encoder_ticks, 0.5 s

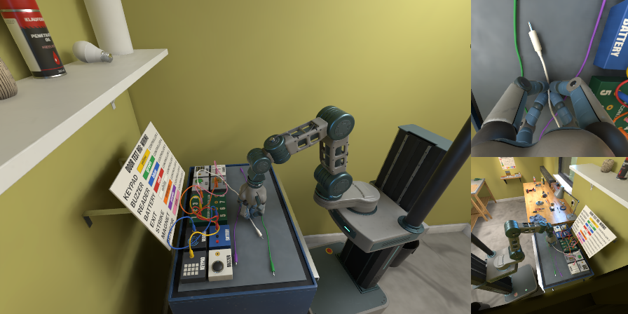R joints 7 -8 6 113 2 55 49, 584 -14 996, 11 -1 -99, 65 -75 8, 8, tips 0 -14 157, 13 0 157, 0 13 157, -15 0 157. Torso joints 595. Base. Camera 771 561 1676, -19 -81 -55, -97 23 -1
2122,1953,2118,3332,2067,2673,2610,8,0,-14,157,13,0,157,0,13,157,-15,0,157,595,0,0,2048

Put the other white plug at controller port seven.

2122,1953,2118,3332,2067,2673,2610,20,0,-19,157,17,0,157,0,20,157,-19,0,156,595,0,0,2048
